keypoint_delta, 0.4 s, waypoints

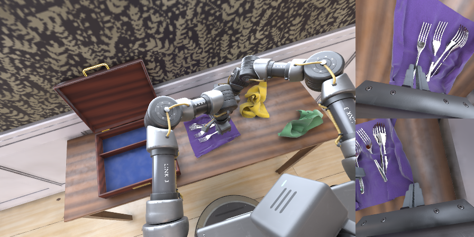R 104 865 546, -36 93 -9, -26 0 97, 2. L 73 852 406, 0 100 1, -41 -1 91, 8. Base. Camera 883, -13 86 49, 99 15 0

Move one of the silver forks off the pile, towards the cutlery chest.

R500500500499500504501500496 L500513499497501504501501496
